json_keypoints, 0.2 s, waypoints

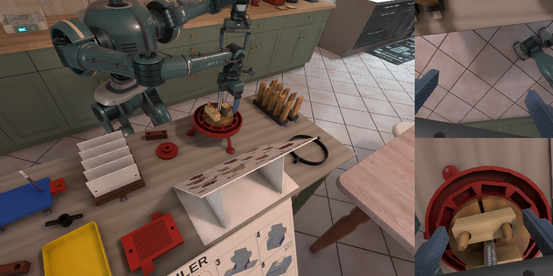R 490 98 164, 1 0 -100, 91 -41 1, 94. L 348 361 280, -1 -2 -100, -69 -72 2, 110. Base. Camera 802 -553 677, -36 60 -71, 82 57 6
{"right": {"points": [489.3, 97.8, 284.1, 438.2, 121.1, 163.7, 542.2, 74.7, 164.5]}, "left": {"points": [349.0, 363.4, 400.3, 303.3, 314.5, 281.4, 393.4, 407.9, 279.2]}, "base": [0.0, 0.0, 0.000]}

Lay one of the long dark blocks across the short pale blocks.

{"right": {"points": [488.4, 85.2, 327.4, 438.6, 110.7, 207.0, 540.3, 59.7, 207.9]}, "left": {"points": [343.0, 319.4, 381.3, 297.0, 270.6, 262.5, 387.2, 363.9, 260.1]}, "base": [-0.1, -0.2, 0.000]}
